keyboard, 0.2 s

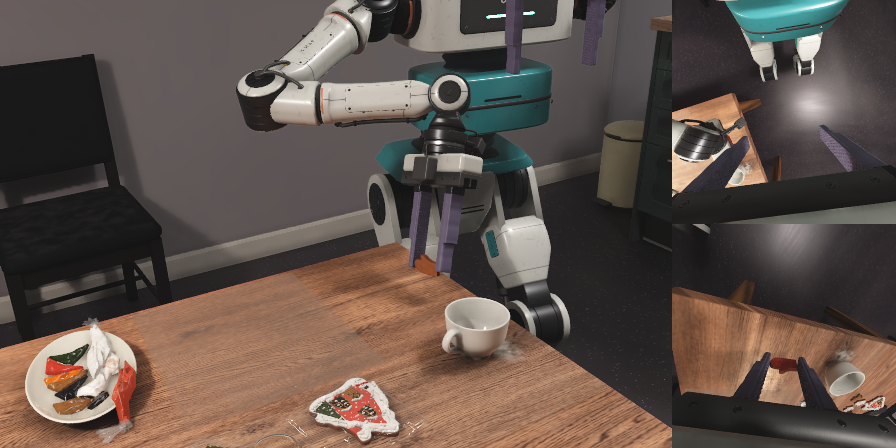R 124 494 967, -16 90 -40, 60 -23 -77, 49. L 334 224 1121, 0 100 0, 95 0 31, 128. Camera 1298, -2 40 92, 100 4 0

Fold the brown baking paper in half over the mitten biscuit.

R> a12 r6 s8 k3 e5 l5 x2
